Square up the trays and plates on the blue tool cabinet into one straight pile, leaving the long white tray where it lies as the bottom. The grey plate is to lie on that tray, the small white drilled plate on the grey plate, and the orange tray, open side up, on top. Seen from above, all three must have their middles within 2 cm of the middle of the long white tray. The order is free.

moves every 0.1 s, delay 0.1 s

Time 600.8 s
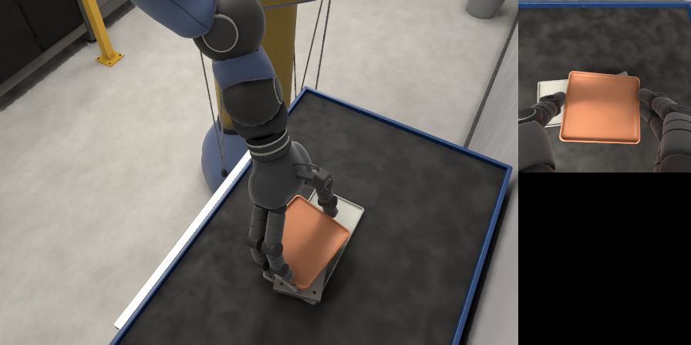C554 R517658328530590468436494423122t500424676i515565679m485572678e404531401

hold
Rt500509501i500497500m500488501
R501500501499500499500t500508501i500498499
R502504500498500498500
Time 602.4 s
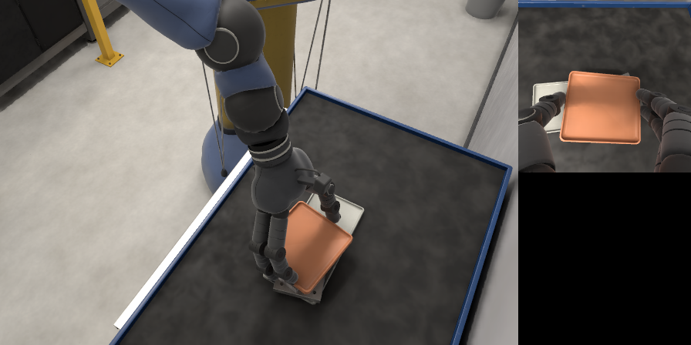C554 R518661327531589466436494424124t500423676i515563678m485574677e404533400

R500499502t500493500i500516500m500507500
Ri500521499m500507500
Rt500498501i500517499m500504501
R501501502499500499500i500505500
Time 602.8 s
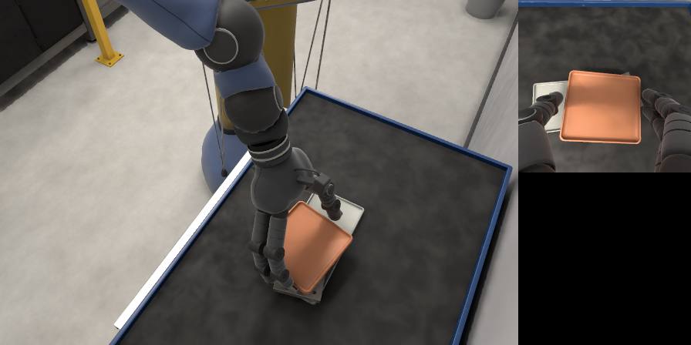C554 R518661328531589466436494424144t500416676i515582678m485582677e403533400

R501504503497499497500t500501500i500498500
R500506503497499496500m500499500
R499505503497499495500i500498500
R500502502
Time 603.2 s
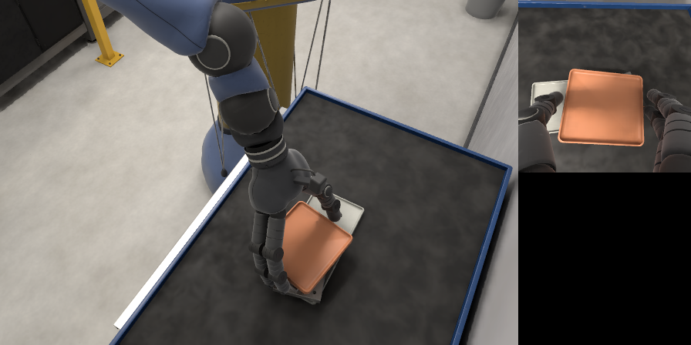C554 R518664328535586464436494423143t500417676i515582678m485582678e399537400

R500500502
hold
R502499501
hold
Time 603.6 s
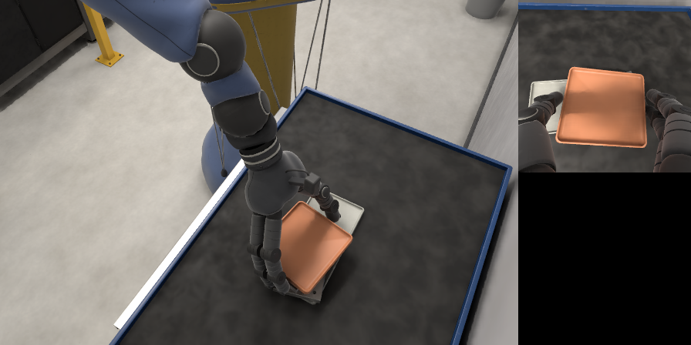C554 R518664328537585463437494423143t500417676i515582678m485582678e398538400

hold
Rt500505500i500495500m500495500
Rt500512500i500488500m500488500
R501498502i500488500m500488500
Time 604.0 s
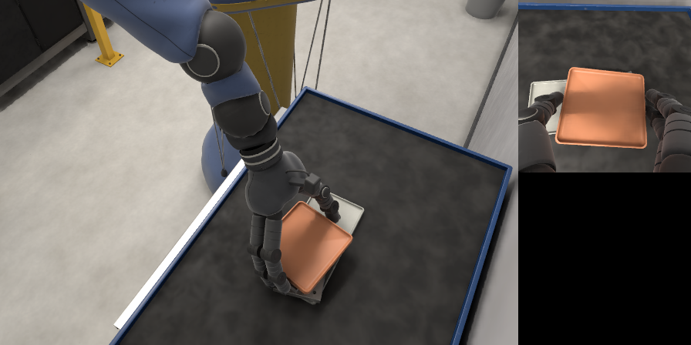C554 R518664328537585463436494423131t500423677i515576678m485577678e398538400

Rt500507500i500499500m500499500
Rt500507503i500493502m500492502
Rt500519504i500483503m500482503
R501497501t500528503i500475502m500474503
